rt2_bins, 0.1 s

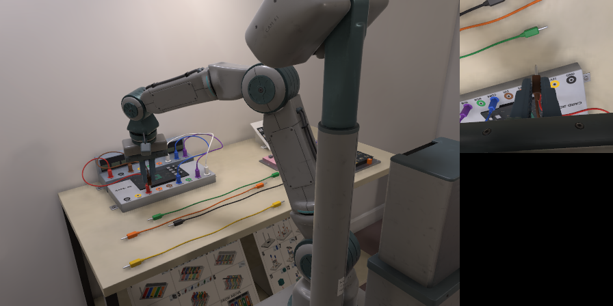R 527 214 115, 17 -4 -98, 23 97 0, 11. Base. Camera -393 517 570, 78 -49 -39, -55 -84 -5

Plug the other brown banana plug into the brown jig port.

0 134 118 128 126 115 134 255 128 128 128
